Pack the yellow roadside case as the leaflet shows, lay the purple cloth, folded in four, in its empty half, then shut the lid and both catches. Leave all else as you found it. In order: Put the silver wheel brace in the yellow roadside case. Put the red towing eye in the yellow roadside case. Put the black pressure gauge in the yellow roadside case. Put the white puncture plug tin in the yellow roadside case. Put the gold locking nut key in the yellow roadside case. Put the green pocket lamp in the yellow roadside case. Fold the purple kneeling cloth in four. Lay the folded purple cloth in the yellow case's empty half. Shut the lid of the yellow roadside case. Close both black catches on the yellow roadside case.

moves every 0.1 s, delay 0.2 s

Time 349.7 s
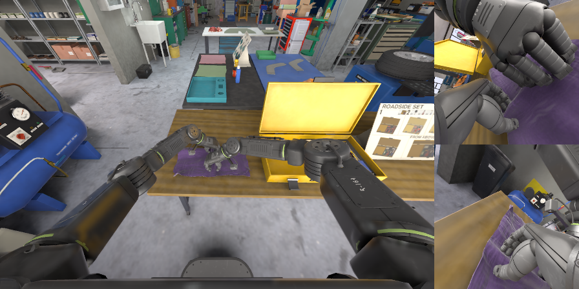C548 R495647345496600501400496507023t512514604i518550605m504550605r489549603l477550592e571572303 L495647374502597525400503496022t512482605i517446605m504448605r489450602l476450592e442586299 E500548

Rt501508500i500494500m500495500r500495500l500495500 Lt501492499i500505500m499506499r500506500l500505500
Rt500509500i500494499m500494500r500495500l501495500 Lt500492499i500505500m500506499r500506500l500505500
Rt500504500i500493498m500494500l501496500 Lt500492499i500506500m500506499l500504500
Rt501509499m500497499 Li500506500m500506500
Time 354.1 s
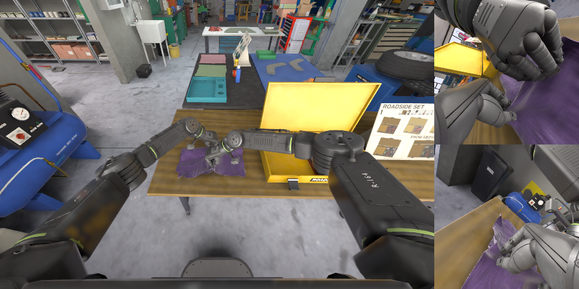C548 R495637345495600501400495507000t513527605i518539605m502540606r489538602l477540592e575566303 L496637373502597524400503496001t513472605i519459605m505458606r489462602l476460592e436583300 E500548

R500479499 L500489499
R500479499 L500489499
R500481499 L500490498
R500487499 L500493498
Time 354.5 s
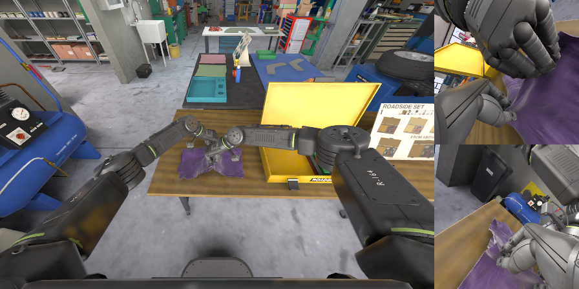C548 R495632345495600501400495507000t513527605i518539605m502540606r489539602l477540592e576562304 L496634373502597524400503496001t513472605i519459605m505458607r489462602l476460592e435582300 E500548

R500492499
hold
hold
hold
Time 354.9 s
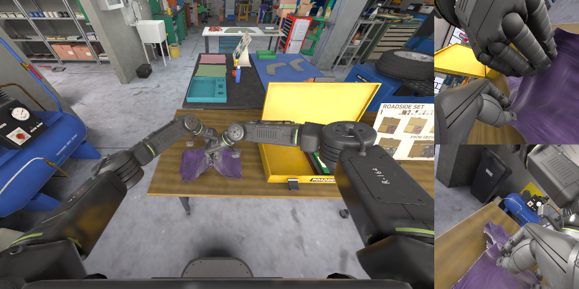C548 R495628345495600500400495507000t513527605i518539605m502540606r489539603l477540592e576559304 L496632373502597524400503496001t513472605i519459605m505458607r489462602l476460592e434581300 E500548

R500492499 L500492499
R500485498 L500483499
R498474498 L499471499
R494467497500500499500 L496462498
R484463496501500499500e491475505 L490457497
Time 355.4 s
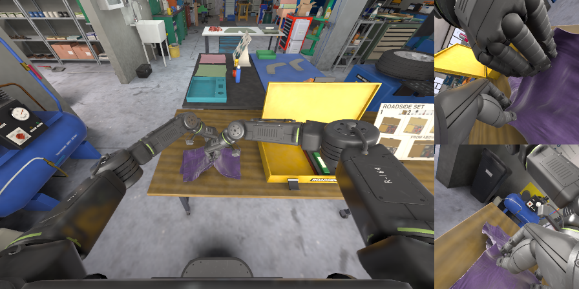C548 R495625345495600500400495507000t513527605i518539605m502540606r489539603l477540592e577558304 L496630373502597524400503496001t513472605i519459605m505458607r489462602l476460592e434580300 E500548

R473464494502501498500 L481457496500499501500
R465466492 L470459494
R460467492503501498500 L462461493e469482496
R459468491503501498500 L457463492499499501500
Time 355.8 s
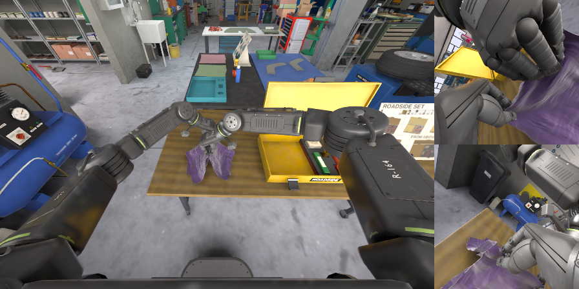C548 R490614344497600502400497508000t513527605i518539605m502540606r489538602l477540592e575551305 L492616373502597525400503496001t513472605i519459605m505458607r489462602l476460592e428576301 E500548

R459468491503501498500 L455464492
R460469491 L455466492499499502500
R462470492502501499500 L457467492
R469475493502501499500 L464472493
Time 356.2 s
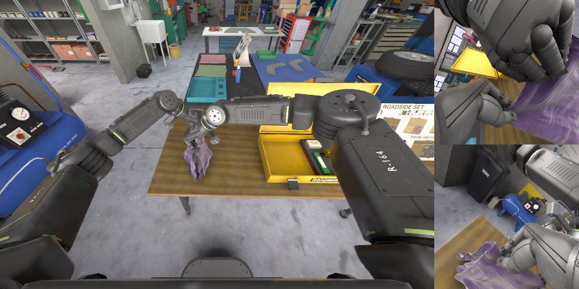C548 R477604342499600505400499508000t513527605i518539605m502540606r489538602l477540592e566542307 L478605371500597524400502495001t513472605i519459605m505458607r489462602l476460592e418571299 E500548

R477481494e477485499 L473478495500500501500
R487489496e485490499 L484486496
R494494498501500500500e493496499 L493492498
hold
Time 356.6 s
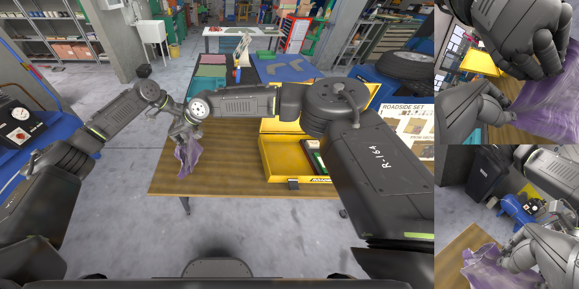C548 R467596341501600506400500509000t513527605i518539604m502540606r489539602l477540592e557537308 L467596369499597524400501494001t513472605i519459605m505458607r489462602l476460592e410567296 E500548

hold
hold
hold
hold
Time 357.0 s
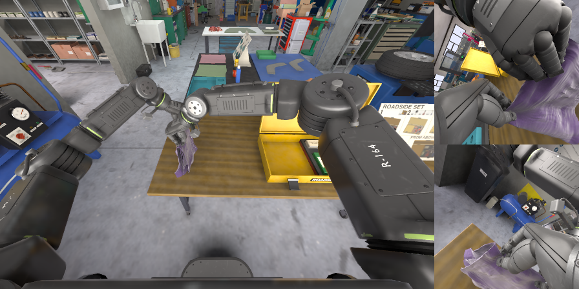C548 R465595341501600507400500509000t513527605i518539604m502540606r489539602l477540592e555535308 L466595369499597524400500494001t513472605i519459605m505458607r489462602l476460592e408566295 E500548

hold
L502500498
hold
hold
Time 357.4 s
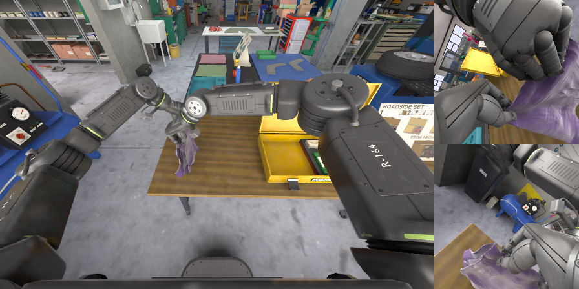C548 R465595341501600507400500509000t513527605i518539604m502540606r489539602l477540592e555535308 L466595369499597524400500494001t513472605i519459605m505458607r489462602l476460592e408566296 E500548

hold
hold
hold
hold
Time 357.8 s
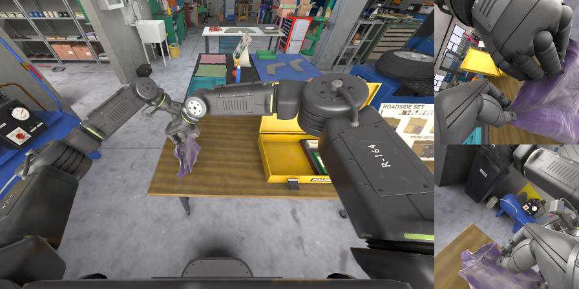C548 R465595341501600507400500509000t513527605i518539604m502540606r489539602l477540592e555535308 L466595369499597524400500494001t513472605i519459605m505458607r489462602l476460592e408566295 E500548

hold
hold
hold
hold
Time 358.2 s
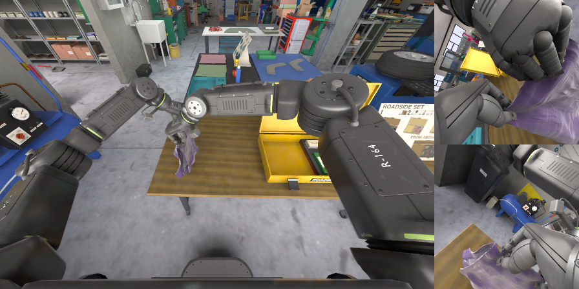C548 R465595341501600507400500509000t513527605i518539604m502540606r489539602l477540592e555535308 L466595369499597524400500494001t513472605i519459605m505458607r489462602l476460592e408566295 E500548

hold
hold
hold
hold
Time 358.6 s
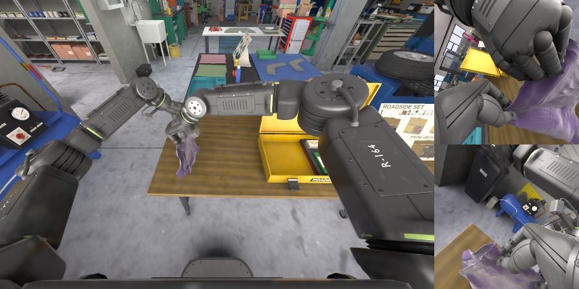C548 R465595341501600507400500509000t513527605i518539604m502540606r489539602l477540592e555535308 L466595369499597524400500494001t513472605i519459605m505458607r489462602l476460592e408566295 E500548

hold
hold
hold
hold
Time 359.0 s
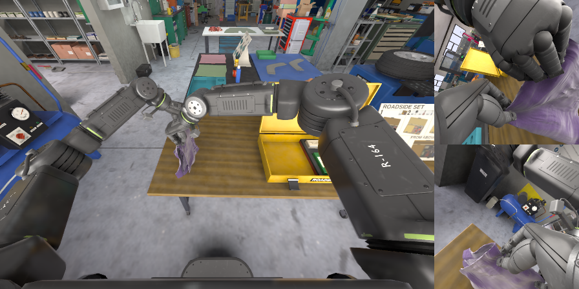C548 R465595341501600507400500509000t513527605i518539604m502540606r489539602l477540592e555535308 L466595369499597524400500494001t513472605i519459605m505458607r489462602l476460592e408566295 E500548

hold
hold
hold
hold
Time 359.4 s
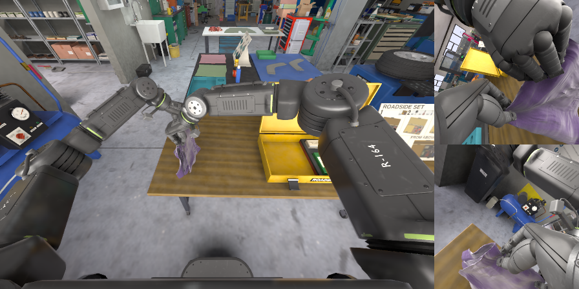C548 R465595341501600507400500509000t513527605i518539604m502540606r489539602l477540592e555535308 L466595369499597524400500494001t513472605i519459605m505458607r489462602l476460592e408566295 E500548

hold
hold
B500495500
B501487500
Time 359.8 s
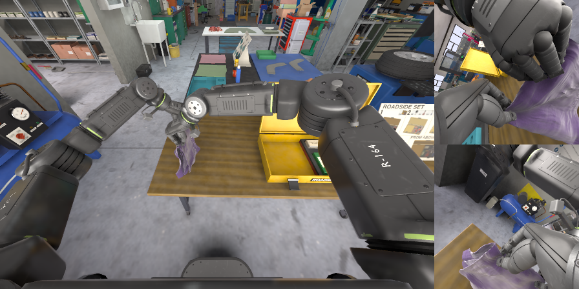C548 R465595341501600507400500509000t513527605i518539604m502540606r489539602l477540592e555535308 L466595369499597524400500494001t513472605i519459605m505458607r489462602l476460592e408566295 E500548

B502476499
B503467499
B504458498
B504450498
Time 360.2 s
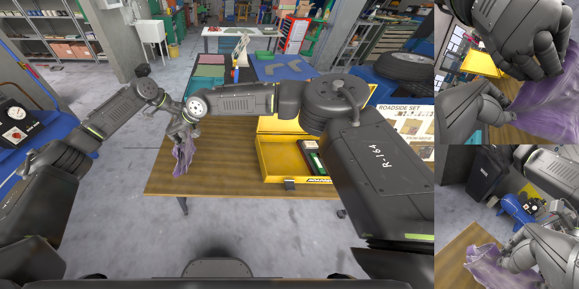C548 R466596341501600507400500509000t513527605i518539604m502540606r489539602l477540592e555535308 L467595369499597524400501494001t513472605i519459605m505458607r489462602l476460592e409566296 E500548

B504443498
B505438498
B506434498
B506431498
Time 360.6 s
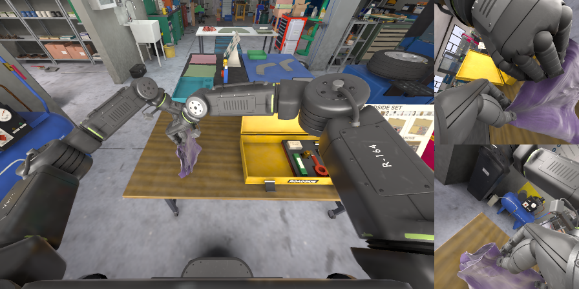C548 R466595341501600507400500509000t513527605i518539604m502540606r489538602l477540592e552535307 L466595369499597524400500494001t513472605i519459605m505458607r489462602l476460592e406566295 E500548

B505430498
B505432498
B505434498
B505438498
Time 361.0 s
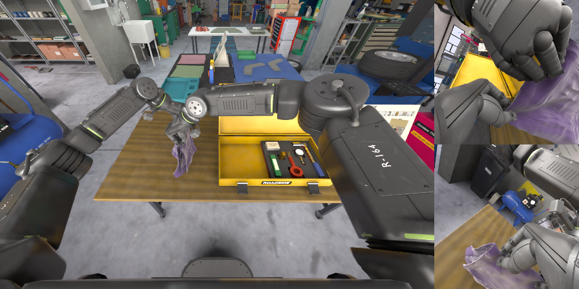C548 R465596340501600507400500509000t513527605i518539604m502540606r489538602l477540592e551535307 L466595369499597524400500494001t513472605i519459605m505458607r489462602l476460592e405566295 E500548

B505443498
B504450498
B503458498
B503467499
